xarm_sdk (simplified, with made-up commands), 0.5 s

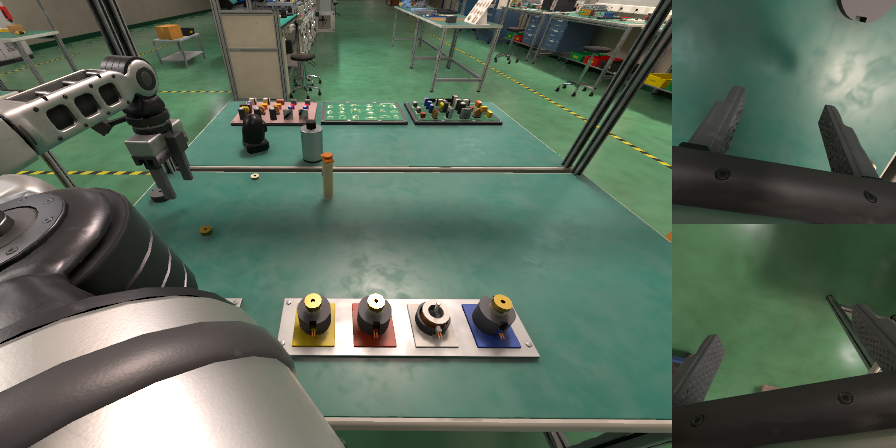R 250 -420 282, 0 1 -100, 20 98 1, 110. L 172 667 77, 0 -1 -100, 72 70 -1, 64. Base. Head 49 41. Camera 96 63 404, 50 56 -66, 75 -66 0
right.set_servo_cartesian([249.9, -420.2, 281.7, 179.6, 0.0, 168.5])
right.set_gripper_position(850)
left.set_servo_cartesian([172.2, 667.1, 77.0, -179.6, 0.4, 134.3])
left.set_gripper_position(498)
base.move(0.0, 0.0, 0.0)
head.move(48.6, 41.3)

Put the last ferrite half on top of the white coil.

right.set_servo_cartesian([249.9, -420.3, 281.7, 179.6, 0.0, 168.6])
left.set_servo_cartesian([141.8, 767.2, 56.3, -179.8, -0.2, 144.6])
